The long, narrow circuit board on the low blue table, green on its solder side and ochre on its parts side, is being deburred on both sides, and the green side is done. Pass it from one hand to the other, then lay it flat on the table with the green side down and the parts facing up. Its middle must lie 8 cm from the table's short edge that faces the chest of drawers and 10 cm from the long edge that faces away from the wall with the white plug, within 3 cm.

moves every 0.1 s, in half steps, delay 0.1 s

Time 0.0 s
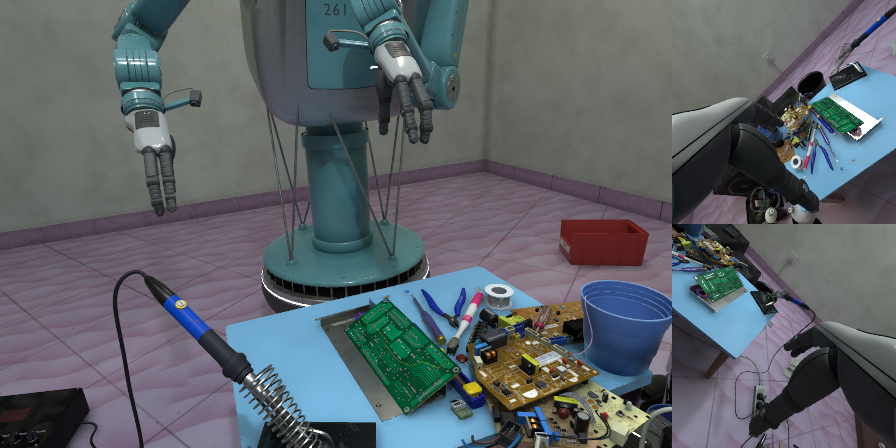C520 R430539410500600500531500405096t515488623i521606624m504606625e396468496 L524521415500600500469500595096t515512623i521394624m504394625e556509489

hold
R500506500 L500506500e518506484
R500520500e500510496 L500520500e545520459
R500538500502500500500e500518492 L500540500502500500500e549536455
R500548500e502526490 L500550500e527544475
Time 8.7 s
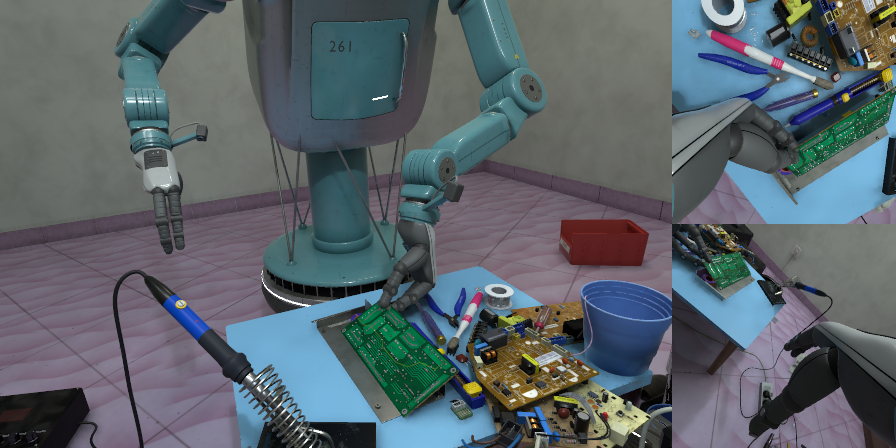C520 R430555410500600500531500405096t515488623i521606624m504606625e397476493 L514580384429542444458410485000t517460624i524449626m502449625e585516455

R514498494504502494500 L498490500i496522489
R522498489506504488500t500503501i500498501m500498500 L498480500
R528498487508504486500t500501500i500499500 L496466502
R534498483508504482500t500502501i500497501m500497500 L496450502502498502500
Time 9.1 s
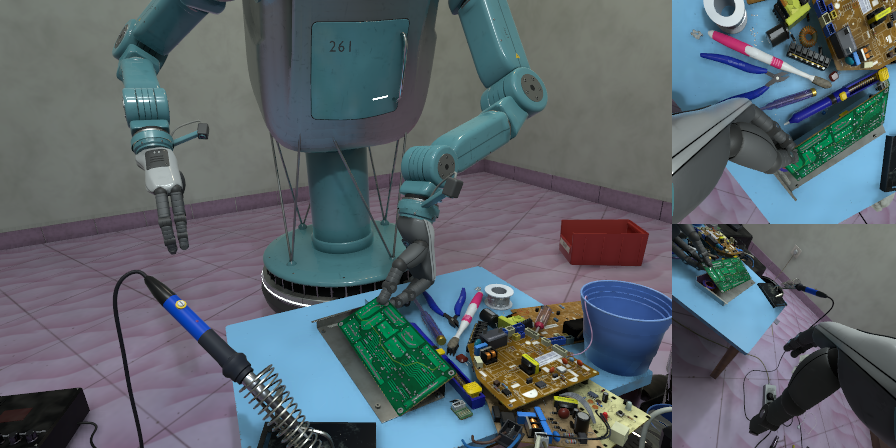C520 R433554408506600503529501404096t515490624i521604625m504605625e396478489 L513577384429542444458410485000t516459624i521449626m507450625e586516455

R543496479511504478500m500497500 L498434502502494504500
R547496477513506476500t500503501i500497501m500496500 L508422498506488512500m498509495
R549496477515506474500t500507501i500496501m500499500 L522416491511476522500
R551498477515506474500t500503500i500498500m500498500 L530412487515468528500
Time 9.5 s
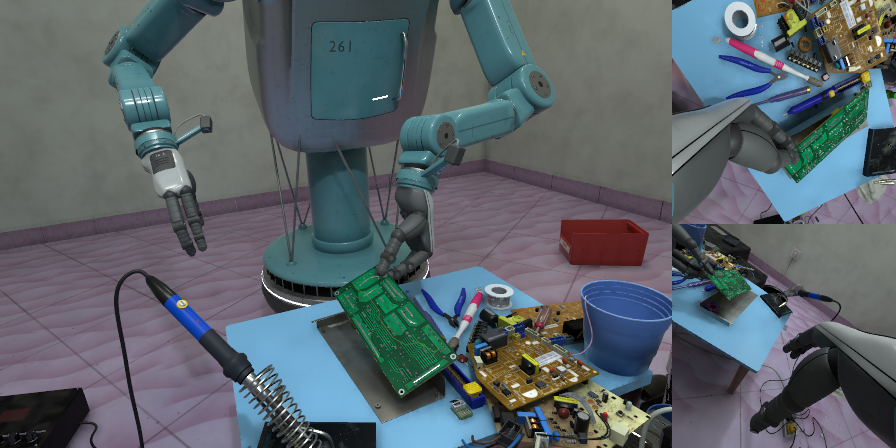C520 R443554404522597511526505404094t515492624i521601626m504601625e394483481 L514563384430540441465408479000t517460624i521448626m506451625e591514455

R551498475515506474500t500504501i500497500m500498500 L532412487517466532500
R549498475513508476500t500512502i500492501m500494500 L532418489517466532500
R549498475513508476500t500503500i500497500m500496500 L530428489517464532500
R551498477515506474500t500500499i500498499m500495500 L526438489517464532500
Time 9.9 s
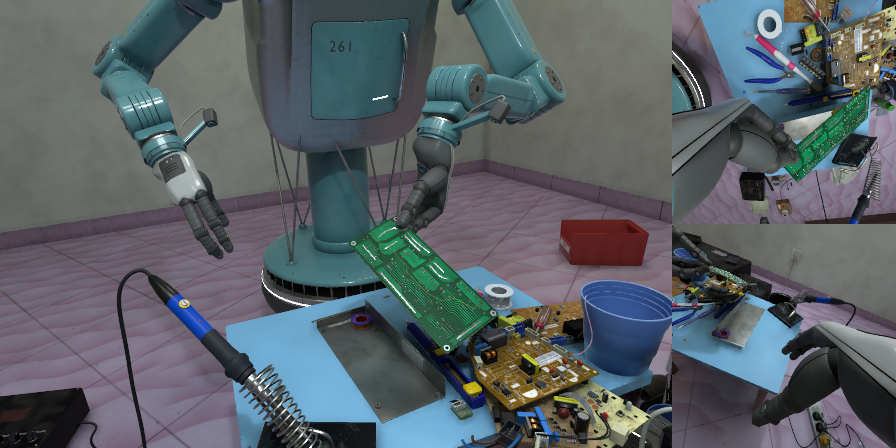C520 R453553400537591518523510403084t515498626i521596626m504599625e393487474 L520546381437534430490407463000t517460624i521448626m506451625e595514457

R551498477515506474500t500496498i500500499 L524448491517464534500
R551498477513506474500t500500499i500498499m500495500 L522456491517464532500
R551498477513506474500t500503500i500497500 L522462493517466532500
R549498475513506474500t500504500i500496500m500495500 L518468492517466532500
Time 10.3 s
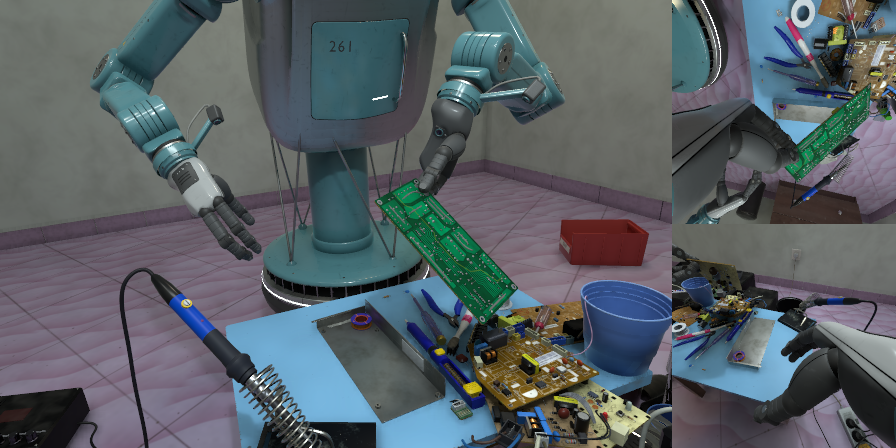C520 R465552395554580525521516404079t515500625i521593625m504593625e395494466 L526535379450531419524415453000t517460624i521448626m506451625e597515460

R551498477513508474500m500499500 L518474492517464532500
R551498477515508474500t500511500i500492500m500497500 L516476492517464532500
R551500477515506474500t500503500i500497500m500497500 L516478492517464532500
R551500477513506476500t500504500i500497500m500495500 L516478492517464532500
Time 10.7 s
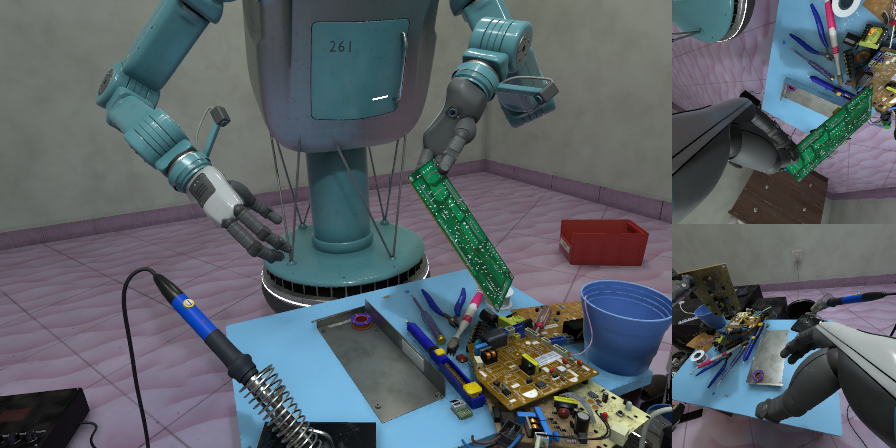C520 R478551390571563530520523405065t516507625i521586625m504589625e401503458 L532528376466532411559434454000t517460624i521448626m506451625e593518464

R551500477513508476500t500505500i500495500m500497500 L516478492517464532500
R551500477513508474500t500514499i500490500m500495500 L516478492517464532500t502469484i497524488m499508496e484510514
R551500477515506474500t500502500i500498500 L516478490517464532500e488508510
R551500479515506476500t500499500i500499500m500499500 L516478490517466532500e490506508
